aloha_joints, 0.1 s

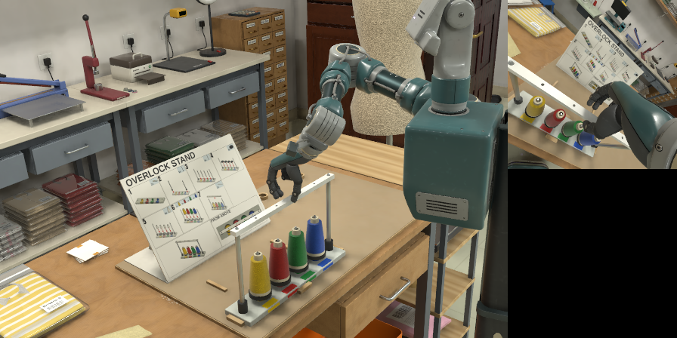R joints 104 23 -99 130 64 -97 118, 421 23 269, 1 1 -100, 98 -20 1, 30, tips 15 24 124, 24 69 125, 6 69 125, -10 41 63, -21 39 58. Torso joints 768. Base. Camera -174 1250 941, 44 -80 -40, -89 -46 -6
[1.810, 0.402, -1.729, 2.262, 1.118, -1.685, 2.060, 0.32, 0.015, 0.024, 0.124, 0.024, 0.069, 0.125, 0.006, 0.069, 0.125, -0.010, 0.041, 0.063, -0.021, 0.039, 0.058, 0.768, 0.000, 0.000, 0.000]

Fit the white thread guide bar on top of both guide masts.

[1.848, 0.433, -1.681, 2.282, 1.179, -1.706, 2.034, 0.51, 0.015, 0.014, 0.124, 0.024, 0.079, 0.125, 0.006, 0.079, 0.125, -0.010, 0.041, 0.064, -0.021, 0.039, 0.059, 0.768, 0.000, 0.000, 0.000]
